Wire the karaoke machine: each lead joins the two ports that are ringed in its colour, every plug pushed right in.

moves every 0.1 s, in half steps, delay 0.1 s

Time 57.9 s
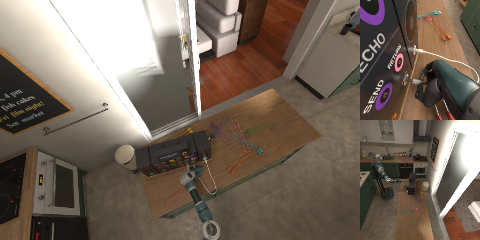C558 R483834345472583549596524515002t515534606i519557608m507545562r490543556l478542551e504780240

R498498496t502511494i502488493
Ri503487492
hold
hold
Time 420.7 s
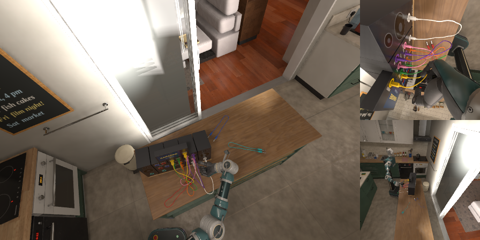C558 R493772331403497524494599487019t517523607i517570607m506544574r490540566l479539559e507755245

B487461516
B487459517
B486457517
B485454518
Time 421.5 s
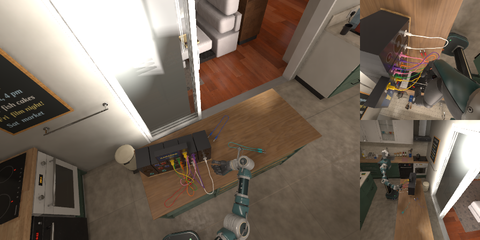C558 R515772331401497514495599486019t517523607i517570607m506544574r490540566l479539559e537755247

B484449520
B484450520
B484450520
B484451519
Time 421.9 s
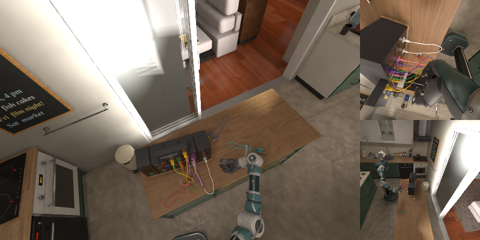C558 R528772332400497508496599486019t517523607i517570607m506544574r490540566l479539559e554755250

B484452519
B485454518
B486456517
B487459516
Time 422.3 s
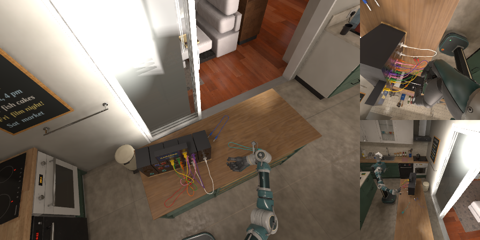C558 R540772334400497503497599486019t517523607i517570607m506544574r490540566l479539559e571755253

B487461516
B488464515
B489468513
B491472511
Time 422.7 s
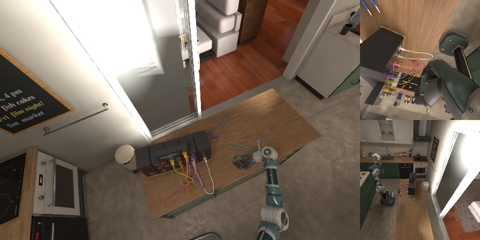C558 R549772336400497498497599486019t517523607i517570607m506544574r490540566l479539559e584755257

B492475509
B493479508
B494483507
B496488505
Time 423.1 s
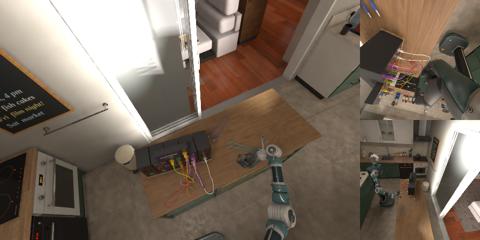C558 R555772337400497496498599486019t517523607i517570607m506544574r490540566l479539559e593755259

B497492503
B499496501
hold
hold
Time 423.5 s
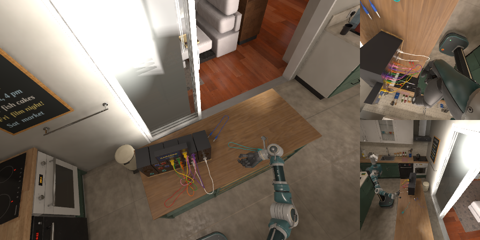C558 R557772338400497495498599486019t517523607i517570607m506544574r490540566l479539559e596755260

hold
hold
hold
R497498495
R489492496504498498500
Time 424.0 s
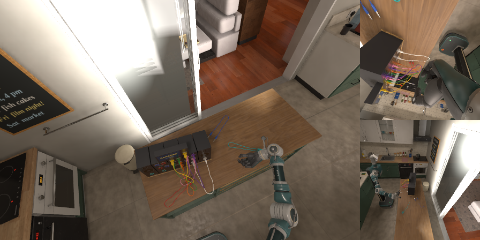C558 R557772338400497495498599486019t517523607i517570607m506544574r490540566l479539559e596755260

R473482500509492496500
R451466505517486494500
R428452505524480490500
R411436502532474488500e479476526
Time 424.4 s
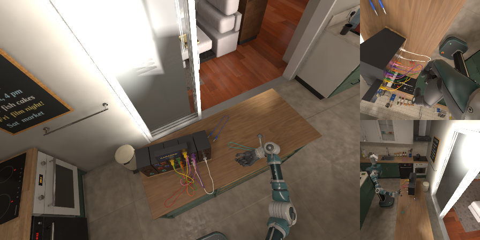C558 R550768339401501488502600494019t517523607i517570607m506544574r490540566l479539559e595755262

R393424496541468484500e478466531
R379410487547464483500e473462536
R367400475555460481500e468458539
R361394460562456480500e468450539
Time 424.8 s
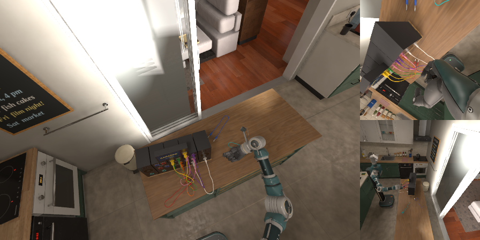C558 R528753337407519468511596525019t517523607i517570607m506544574r490540566l479539559e590749268

R357392442566452480500e465442538
R358396423570450478500e466434535
R366402406571450477500e468432530
R376414392574448478500e466430526
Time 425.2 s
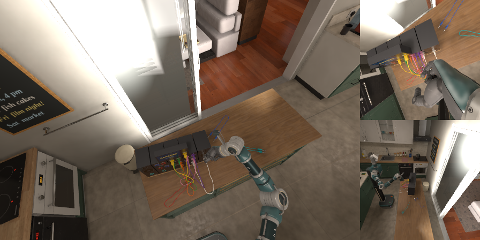C558 R500733324426551456507571570019t517523607i517570607m506544574r490540566l479539559e583737276

R389428381572446479500
R404444376570446478500
R421464374567450477500
R439478379563452479500e502398495
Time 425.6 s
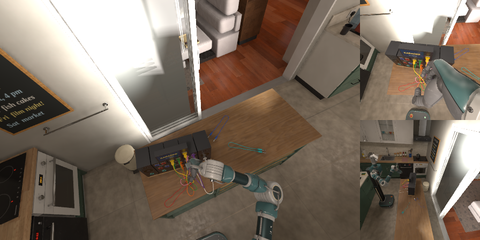C558 R480721301452582467484528594019t517523607i517570607m506544574r490540566l479539559e574725281

R454492387557454480500e515390486
R474500399549460482500e508412485
R481510413542464481500e489444492
R487514430534470483500e493450490
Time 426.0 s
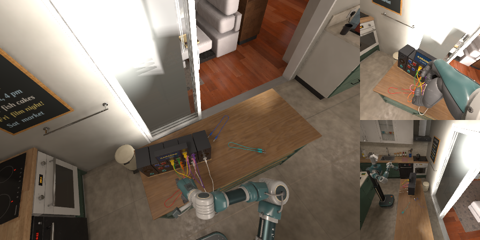C558 R472720279472596491456495590019t517523607i517570607m506544574r490540566l479539559e573706280

R493516445527476487500e497462490
R499512458520482490500e501474493
R500506473513488494500e503488496
R500502487e504498498
